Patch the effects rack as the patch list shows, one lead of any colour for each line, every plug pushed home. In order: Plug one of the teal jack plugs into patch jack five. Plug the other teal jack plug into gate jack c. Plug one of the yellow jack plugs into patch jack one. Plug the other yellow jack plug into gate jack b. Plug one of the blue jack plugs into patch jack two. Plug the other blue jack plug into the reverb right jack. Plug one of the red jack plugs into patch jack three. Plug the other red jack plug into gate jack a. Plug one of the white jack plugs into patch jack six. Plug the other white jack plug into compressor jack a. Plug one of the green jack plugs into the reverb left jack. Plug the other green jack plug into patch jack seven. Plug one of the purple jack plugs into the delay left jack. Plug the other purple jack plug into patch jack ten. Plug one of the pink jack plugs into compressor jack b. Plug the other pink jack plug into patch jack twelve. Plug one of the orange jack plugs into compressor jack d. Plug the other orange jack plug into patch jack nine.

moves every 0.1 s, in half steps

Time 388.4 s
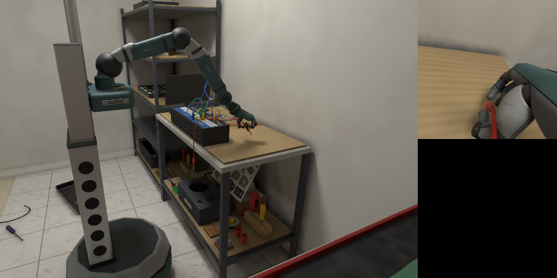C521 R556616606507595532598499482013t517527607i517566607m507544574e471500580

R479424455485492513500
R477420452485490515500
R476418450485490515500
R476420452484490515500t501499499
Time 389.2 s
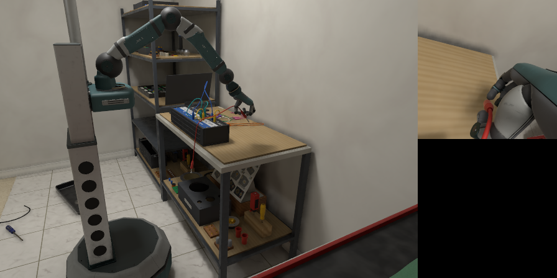C521 R550595593493598518599509490014t518526606i517566607m507544574e462480573

Rt500505499i501496498m500500497
Rt500506499i501495499m500500498
Rt500502503i499501506m500500498
Rt501493513i497516517
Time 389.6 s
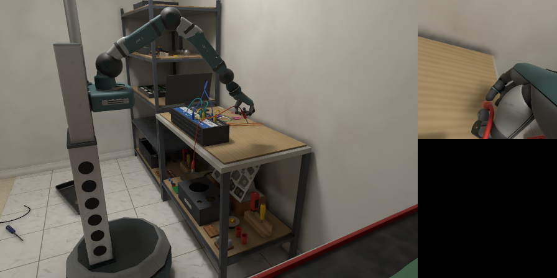C521 R550595593493598518599509490010t518529608i517564611m507544572e462480573

Rt499473518i496534517m500500501
Rt498465514i499535510m500500502
Rt499471506
Rt499481499
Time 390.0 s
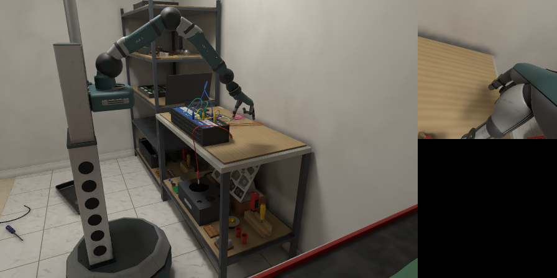C521 R550595593493598518599509490064t517494625i515602625m507544574e462480573

Rt499492498i501504498
Rt499496499i500503499
hold
hold
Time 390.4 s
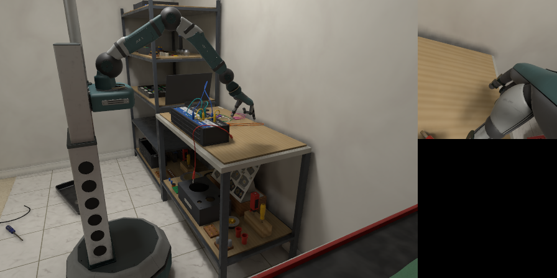C521 R550595593493598518599509490071t516488623i515604624m507544574e462480573

hold
hold
hold
hold
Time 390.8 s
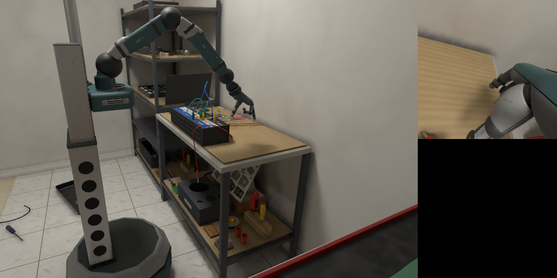C521 R550595593493598518599509490072t516488623i515605624m507544574e462480573

hold
hold
hold
hold
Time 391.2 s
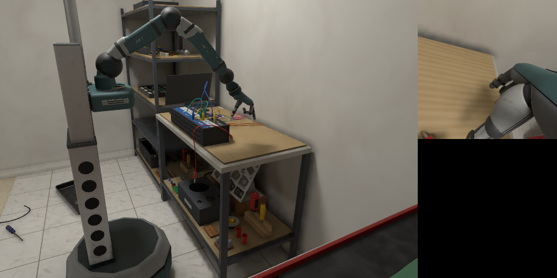C521 R550595593493598518599509490072t516488623i515605624m507544574e462480573

hold
hold
hold
hold
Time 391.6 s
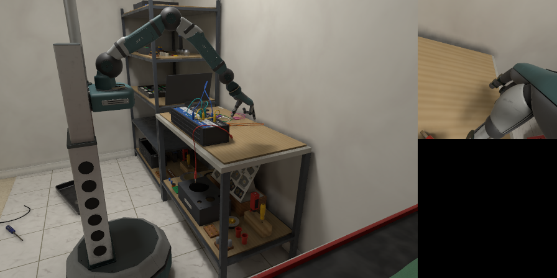C521 R550595593493598518599509490072t516488623i515605624m507544574e462480573

hold
hold
hold
hold
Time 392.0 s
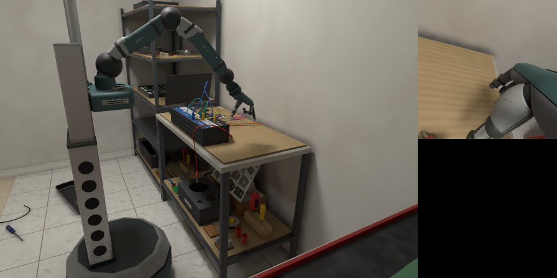C521 R550595593493598518599509490072t516488623i515605624m507544574e462480573

hold
hold
hold
hold
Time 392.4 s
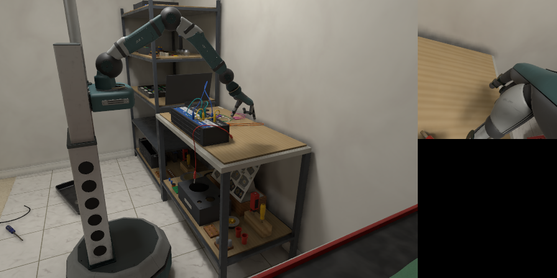C521 R550595593493598518599509490072t516488623i515605624m507544574e462480573

hold
hold
hold
hold
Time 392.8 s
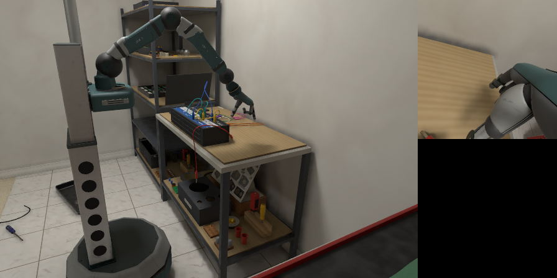C521 R550595593493598518599509490072t516488623i515605624m507544574e462480573

hold
hold
hold
R462494488491488502500t500510501i500490501
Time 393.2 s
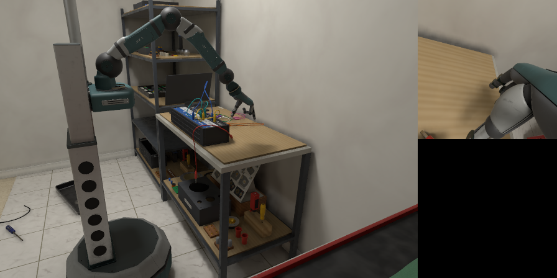C521 R550595593493598518599509490072t516488623i515605624m507544574e462480573

R423488477483476503500t500511501i500489501
R400482472479468502500t500514501i500487501
R396482472479468504500t500512500i500487500
R396484470478468506500t500512500i500487500
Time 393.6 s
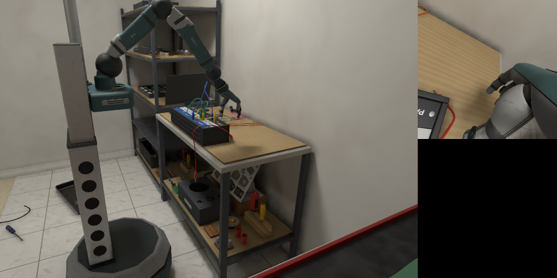C521 R532592587489599504599510508049t516503625i515590625m507544574e454469571

R396486470478468506500t500512500i500488500
R392490471478466506500t500512500i500488500
R390496470480466506500t500511500i500488500
R389510472482468508500t500509500i500488500
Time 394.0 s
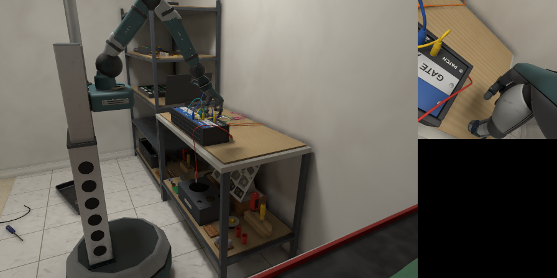C521 R507590580488598485594516531025t516518625i515573625m507544574e443460569

R391524475484470509500t500509500i500495500
R394542479486472509500t500508500i500495500
R397556482487474512500t500502499i500496499
R403566485488474510500t500503500i500498500
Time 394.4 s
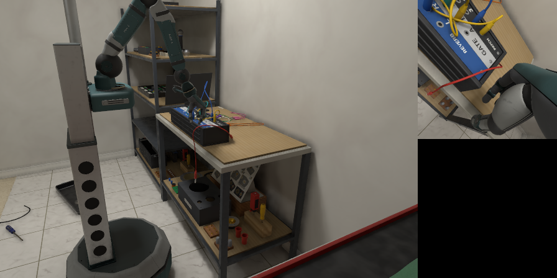C521 R488598575486595474586525545015t516526624i515567625m507544574e440458569

R410572491488474508500t500503499i500497499
R422582502489472502500t500508498i501493498m500500498
R438592513491470494500t500501500i500499500m499500500
R460596524495468487500t500504499i500496499m500500499
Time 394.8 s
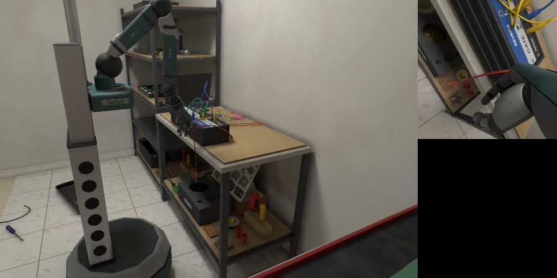C521 R471617575494593464574529561009t516530623i516563624m506544573e452468573

R478596534496468483500t499498501i499503501m500500501
R488596538496468479500t500505499i500496499m500500499
R493598541497468475500t499497501i499504501m500500501
R495598542499470475500
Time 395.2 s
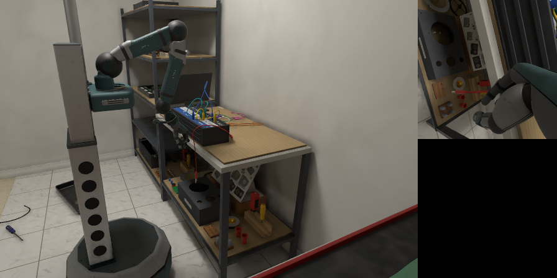C521 R470637582517591462562520576008t515530624i515563624m506544573e467493583

R495598542499470475500
R496596540499472475500
R498594536501476478500
R506590530502484482500
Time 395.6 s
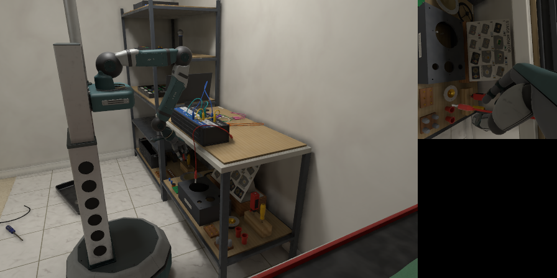C521 R470656590537587466550512586012t515528624i515566625m507544574e471521594

R515584524503490484500
R519578518503494488500
R517568514504498493500
R512542509503500495500
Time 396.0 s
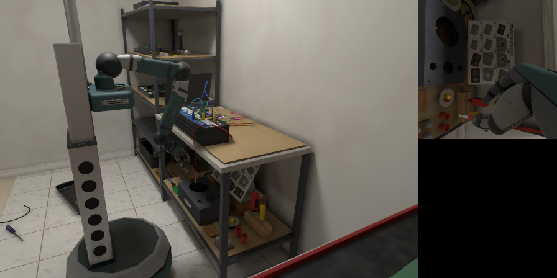C521 R474671593545584469548507588012t515528624i515566625m507544574e470540596

R505516505
hold
hold
hold
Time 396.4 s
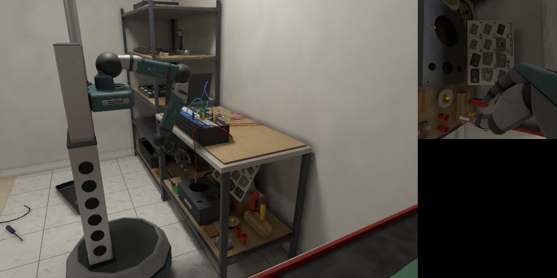C521 R474672594545584470548506588012t515528624i515566625m507544574e470542596

hold
R522506494500504502500
R543512491499508504500
R553514489499510504500
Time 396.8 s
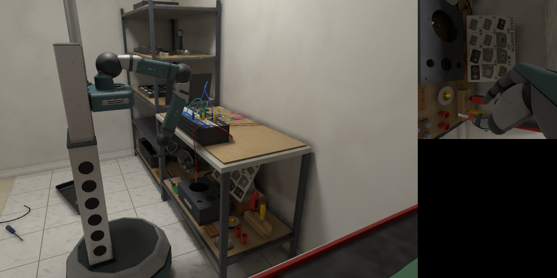C521 R480674592543584468551507586012t515528624i515566625m507544574e471541594

R550516488501510504500
R542518486502510502500
R536522483500510502500
R528522484500508502500
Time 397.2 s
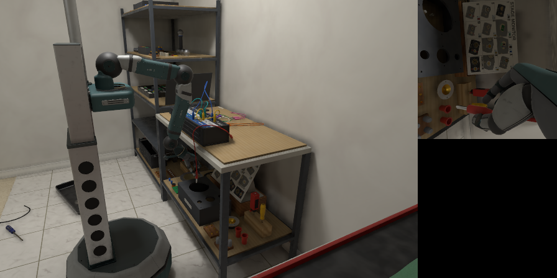C521 R488678589539585465556508582012t515528624i515566625m507544574e472542589

R522520484500506500500
R512512490
hold
hold
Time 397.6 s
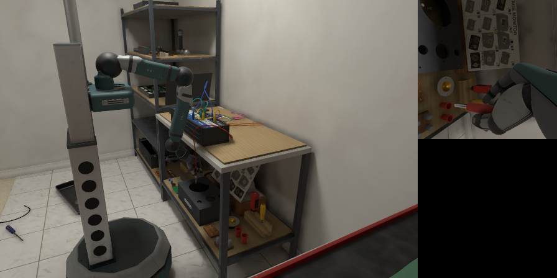C521 R490680588538585464558508581012t515528624i515566625m507544574e473544586

hold
hold
R490496498500500498500
R480490498503500497500
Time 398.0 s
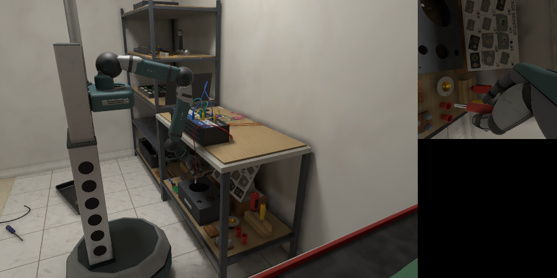C521 R489680588539585465558507581012t515528624i515566625m507544574e473544586

R476486499503500495500
R480486500503500495500
R486492499
R494498499500500498500
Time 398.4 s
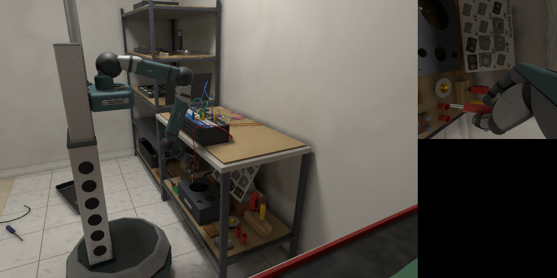C521 R486677587541585466558504581012t515528624i515566625m507544574e472544587

hold
hold
hold
hold
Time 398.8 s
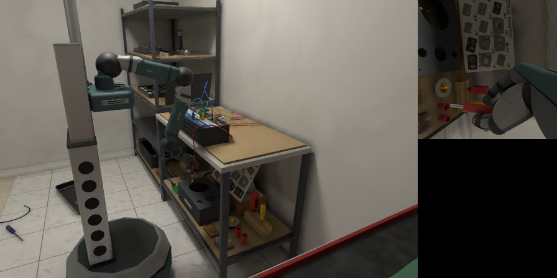C521 R485677587542584466558504581012t515528624i515566625m507544574e472545587

R486498499499498504500
R472494496496498507500
R478496497496498507500
R492498498499500504500
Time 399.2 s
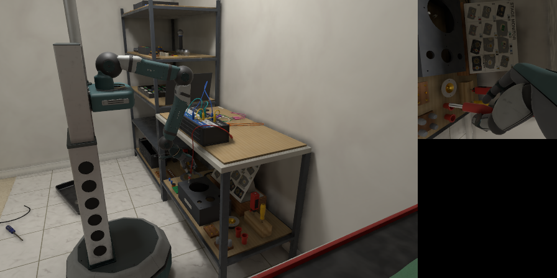C521 R481677587539585465557508582012t515528624i515566625m507544574e472543588

hold
hold
R484498497502500498500
R472496496503500497500
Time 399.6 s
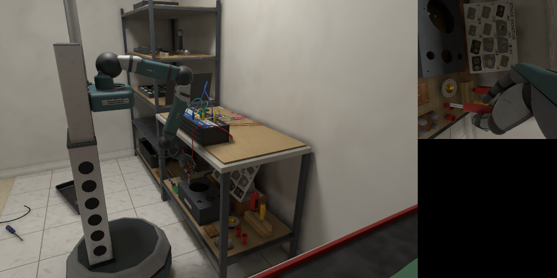C521 R480677586539586466558506581012t515528624i515566625m507544574e472543588

R476498497
R490500498
hold
hold
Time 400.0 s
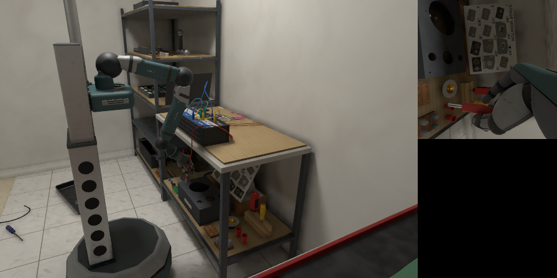C521 R478676586540585466558505582012t515528624i515566625m507544574e472545588

Rt500503500i500499500
Rt500506500i500496500
hold
Rt500505500i500496500
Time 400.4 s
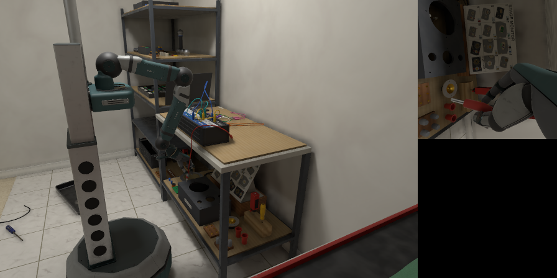C521 R478676586540585466558506582006t515532624i515562625m507544574e472545588

Rt500504500i500496500
Rt500504500i500496500
Rt500505500i500496500
Rt500505500i500496500
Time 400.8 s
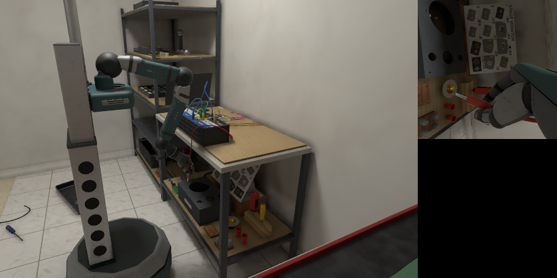C521 R478676586540585466558506582000t515537625i516558625m507544574e472545588

Rt500505500i500496500
Rt500505500i501495500
Rt500500499i501495500
Rt500499500
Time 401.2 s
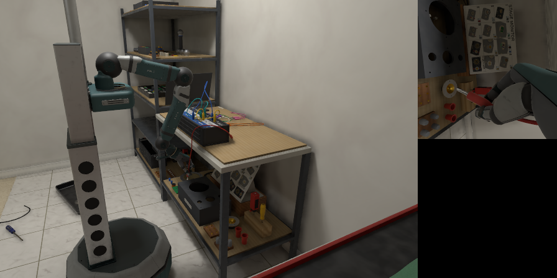C521 R478676586540585466558506582000t515539625i516554626m507544574e472545588

Rt501509497i501493497m500500499
Rt502519494i503485493m500500497
Rt503527489i504479489
Rm500500497
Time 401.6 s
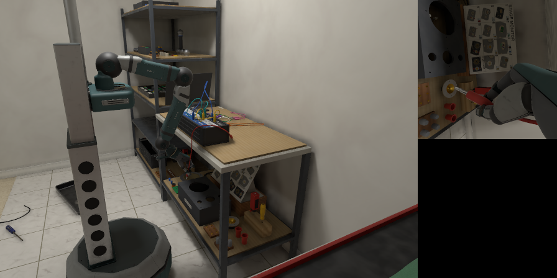C521 R478676586540585466558506582000t515542624i518551625m506545573e472545588

Rm500500497
Rm500500497
Rm500500497
Rm500500497
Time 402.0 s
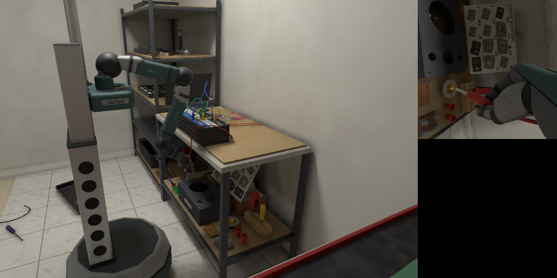C521 R478676586540585466558506582000t514542624i517551624m506546571e472545588

hold
Rt503516493i503487494m500499498
Rt501500498i500502499m500498501
Rt501487500i498513500m500498503
Rt500485501i496515501m500498503
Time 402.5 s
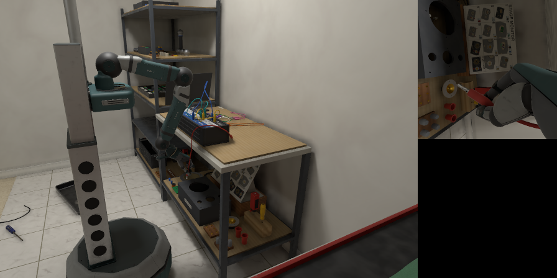C521 R478676586540585466558506582000t515540623i518555624m506544572e472545588

Rt500485501m500499503
Rt500493501i499505501
Rt500498500
Rt500501500
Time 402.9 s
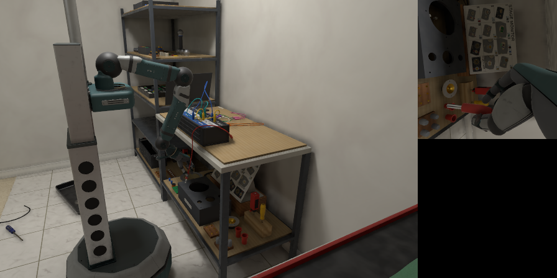C521 R478676586540585466558505582013t515526625i515566626m506543575e472545588

Rm500500499
hold
hold
hold
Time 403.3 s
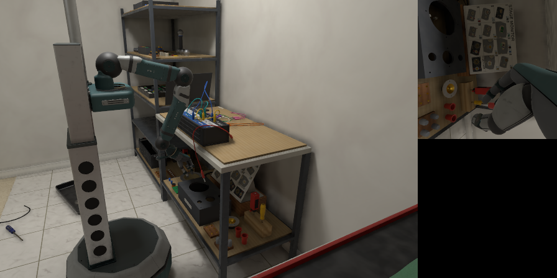C521 R478676586540585466558505582012t515528624i515566626m506544574e472545588

hold
hold
hold
hold
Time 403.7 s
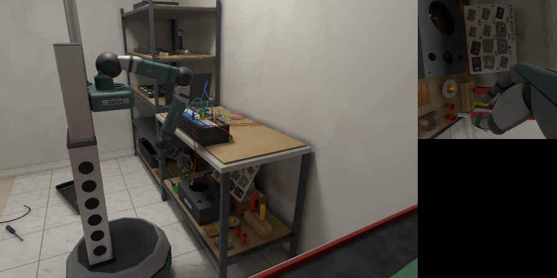C521 R478676586540585466558505582012t515528624i515566626m506544574e472545588

hold
hold
Rt500505500i500495500
hold
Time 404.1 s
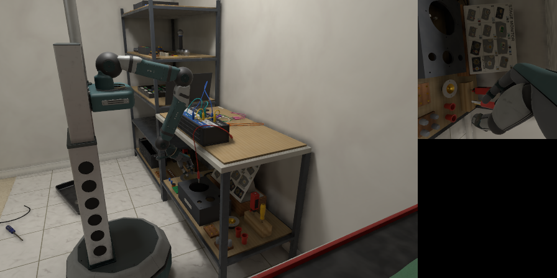C521 R478676586540585466558505582011t515528624i515565626m506543574e472545588

Ri500494500
Rt500504500i501494500
Rt500504500i501494500
Rt500504500i501494500
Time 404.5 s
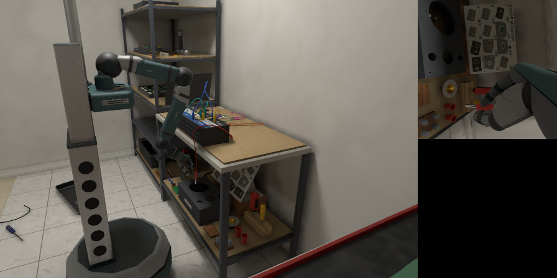C521 R478676586540585466558505582002t515534624i516558626m506543574e472545588

Rt500504500i501494500
Rt500504500i501495499
Rt499504500i500496499
Rt500505500
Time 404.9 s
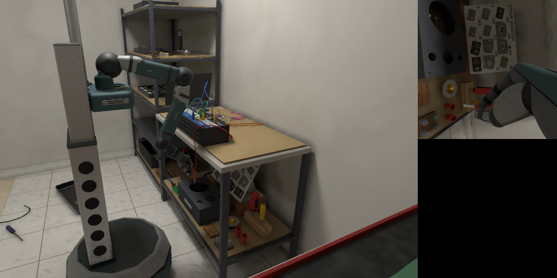C521 R478676586540585466558505582000t515538624i517552626m506543574e472545588

Rt500505500
Rt501506498i501494498
Rt501507497i502492497m500500497
Rt500504498i501494498
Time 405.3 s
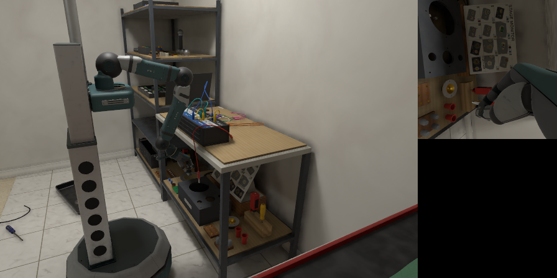C521 R478676586540585466558505582000t515541624i517552625m506543573e472545588

Rm500500497
Rm500500497
Rt500501500i500499500m500500499
Rt500494500i499507501m500500502
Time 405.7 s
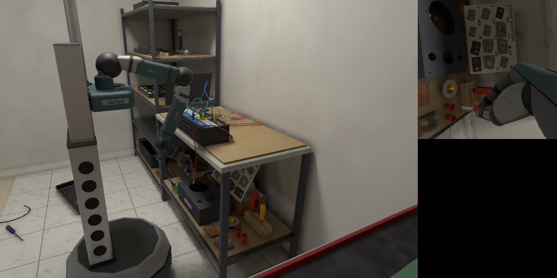C521 R478676586540585466558505582000t515540624i517552626m506544570e472545588

Rt500488500i499514500m500500504
Ri498514500m500500504
Rt500492500i499510499
hold
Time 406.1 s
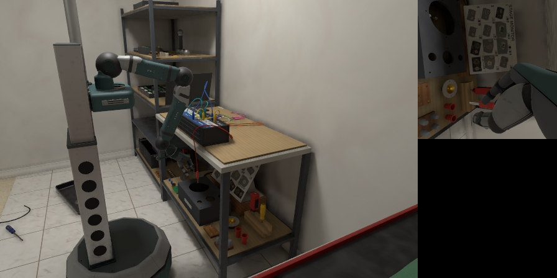C521 R478676586540585466558505582010t515529624i515565626m506543574e472545588

Ri500501500
hold
hold
hold
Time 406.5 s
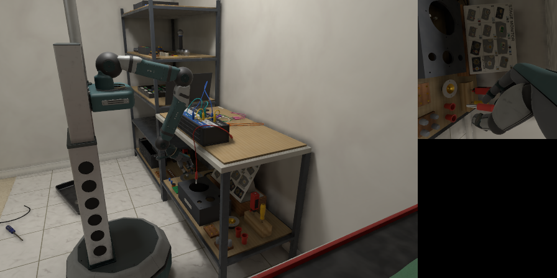C521 R478676586540585466558505582012t515528624i515566626m506543574e472545588

hold
hold
hold
hold
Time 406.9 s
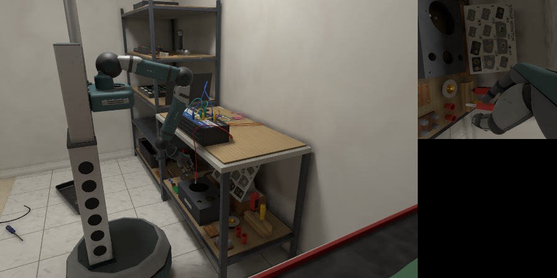C521 R478676586540585466558505582012t515528624i515566626m506543574e472545588

hold
hold
R510502500500502498500
R520502500
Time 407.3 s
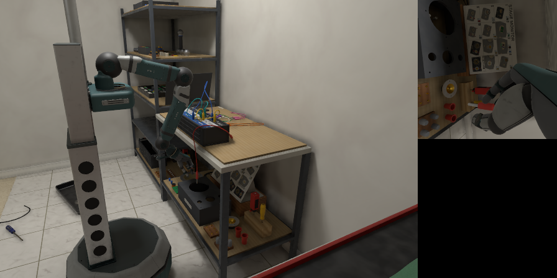C521 R478676586540585466558505581012t515528624i515566626m506543574e472545588

R526504502
R526504502498500498500
R527504500
R523504499500502498500
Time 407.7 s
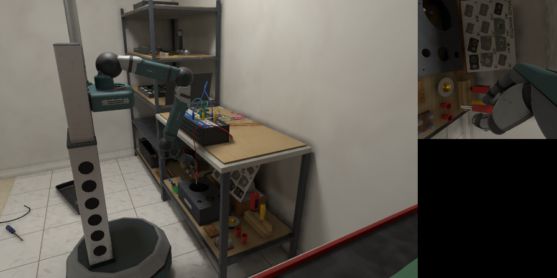C521 R483677586541585466558505581012t515528624i515566626m506543574e473545587

R516502501
hold
R500500500
hold
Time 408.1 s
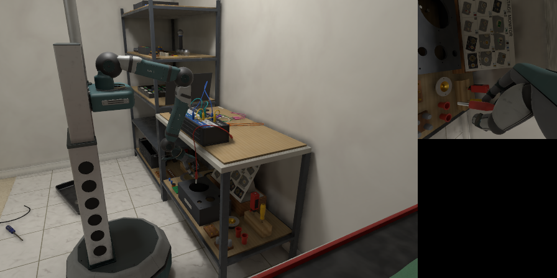C521 R486678587541584466559504581012t515528624i515566626m506543574e473545586

hold
hold
hold
hold
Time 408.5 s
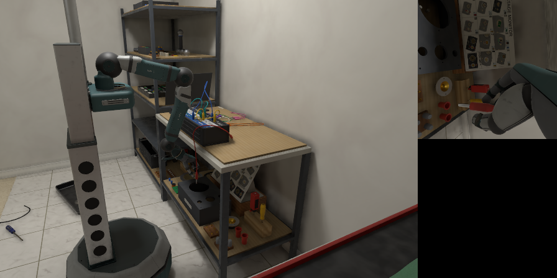C521 R486678586541584466559504581012t515528624i515566626m506543574e473545586

Rt500505500i500494500
hold
Rt500505500i500494500
Rt500504500i501494500
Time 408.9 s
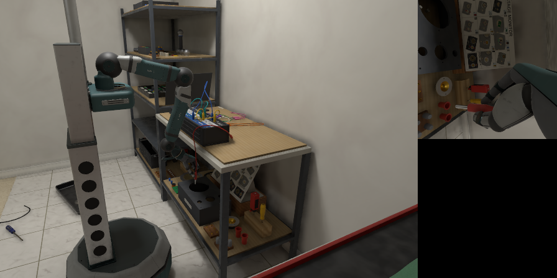C521 R486678586541584466559504581005t515532624i515561626m506543574e473545586

Rt500504500i501494500
Rt500501499i500497499
Rt501509497i502490496m500500498
Rt502518493i503483492m500500497
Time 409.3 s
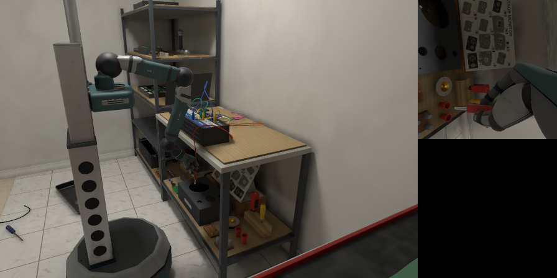C521 R486678586541584466559504581003t515533624i516558626m506544574e473545586

Rt503524491i504478490
Ri504480491m500500497
Rm500500497
Rm500500497
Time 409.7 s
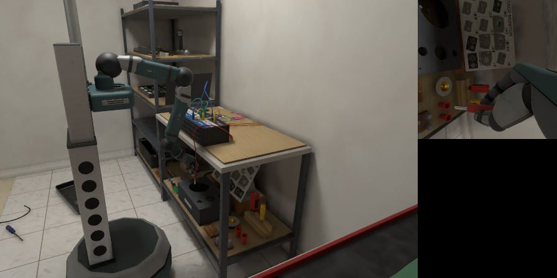C521 R486678586541584466559504581001t515534624i516556625m506544570e473545586

Rm500500497
hold
Rm500500497
R493490496
R476474489m500500497
